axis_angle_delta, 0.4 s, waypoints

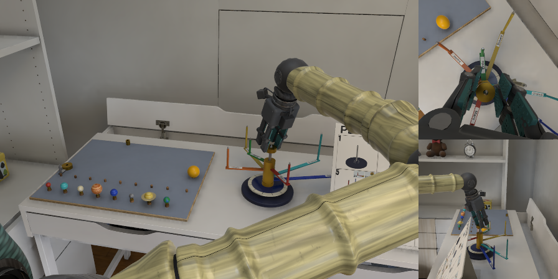R 766 -489 174, 30 17 -94, 50 -87 0, 33. Camera -195 -419 669, 88 10 -46, 11 -99 0

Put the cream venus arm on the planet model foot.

position: -0.1 0.0 -1.6; gripper: 0.0
